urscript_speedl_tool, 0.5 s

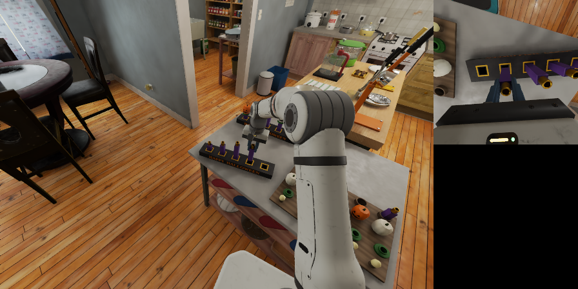R 178 608 582, 0 100 0, -92 0 40, 23. Base. Camera 745, 0 71 71, 100 0 0

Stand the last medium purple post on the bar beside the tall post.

speedl(in_tool([0.001, 0.001, 0.014, 0.00, 0.00, 0.00]), a=5)
rq_move(255)
set_base([0.000, 0.000, 0.000])
